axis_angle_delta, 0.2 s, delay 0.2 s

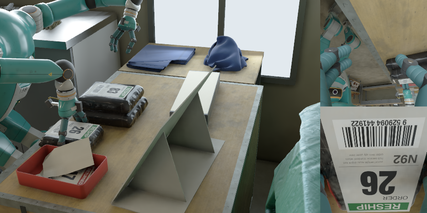R 422 -373 23, 1 0 -100, 22 98 0, 126, tips 0 -82 141, 12 79 144, -12 79 143. L 513 179 140, -26 -44 -86, 80 -60 7, 69, tips 0 44 145, 12 -42 147, -12 -43 146. Base. Camera 794 -1515 713, -6 89 -45, 100 5 -3

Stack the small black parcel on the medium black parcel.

right position: 0.0 -0.1 0.8; rotation: -0.98 0.14 -0.13 0.1; thumb: 0.0 0.4 0.2; index: 0.0 -0.5 0.2; middle: 0.0 -0.3 0.2
left position: 0.0 0.0 0.0; gripper: 7.0; thumb: 0.0 -0.1 0.0; index: 0.0 0.0 0.0; middle: 0.0 0.0 0.0
base: 0.0 0.0 0.0
